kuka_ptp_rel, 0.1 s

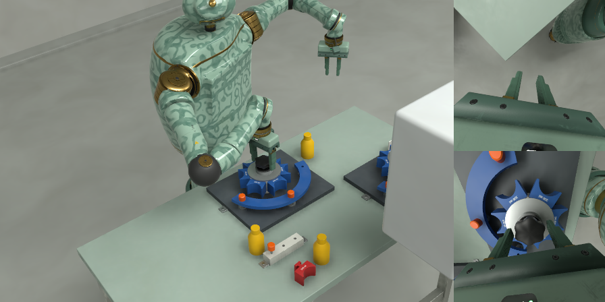R joints 70 44 -77 137 115 -123 -122, 313 -148 95, 1 2 -100, -97 26 -1, 69. L joints 118 91 -113 127 124 -108 -5, 336 404 150, 0 -1 -100, -97 -24 0, 30. Torso joints 350. Base. Camera 1029 -1441 1244, -44 67 -59, 86 50 -8

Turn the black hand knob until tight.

R: PTP_REL {A1 -0.12, A2 -0.02, A3 0.12, A4 -0.21, A5 0.07, A6 -0.07, A7 -1.35}
R: GRIP(29.0)
